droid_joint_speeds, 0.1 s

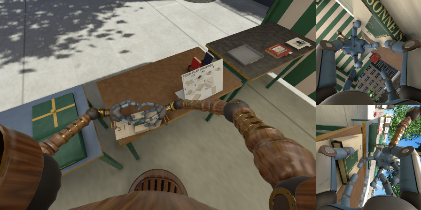R joints 19 57 -121 57 -4 58 90, 547 156 93, -36 91 -20, 56 39 73, 115, tips 0 -68 178, 67 0 178, 0 67 179, -67 0 179. L joints 92 48 -118 91 124 -46 -98, 579 218 114, 35 -87 -35, -12 32 -94, 131, tips 0 76 179, 76 0 179, 0 -75 179, -76 0 179. Torso joints 556. Base. Camera 106 9 948, 55 5 -84, 9 -100 0

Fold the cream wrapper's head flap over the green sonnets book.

[-0.08, -0.03, 0.01, -0.16, 0.06, 0.14, 0.12, 0.36, 0.000, 0.000, 0.000, 0.000, 0.000, 0.000, 0.000, 0.000, 0.000, 0.000, 0.000, 0.000, 0.00, 0.00, 0.00, 0.01, 0.00, 0.00, 0.00, 0.28, 0.000, 0.000, 0.000, 0.000, 0.000, 0.000, 0.000, 0.000, 0.000, 0.000, 0.000, 0.000, 0.000, 0.000, 0.000, 0.00]
